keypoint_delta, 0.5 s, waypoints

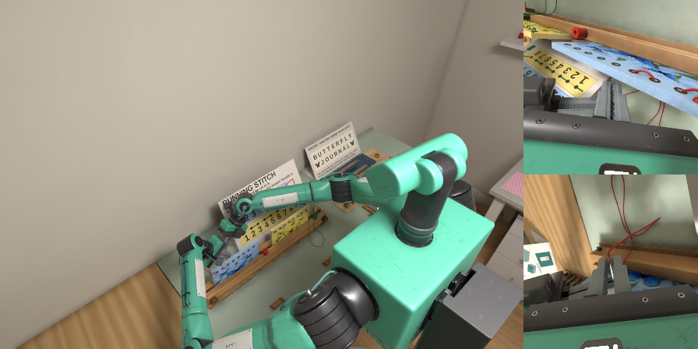R -208 1139 855, -48 79 -39, 62 62 49, 10. L -190 1139 821, 48 79 39, -61 62 -50, 3. Base. Camera 1279, -3 66 75, 100 5 0

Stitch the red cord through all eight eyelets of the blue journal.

R500500500505505504493493495 L499501499493508494510489510 B500500500
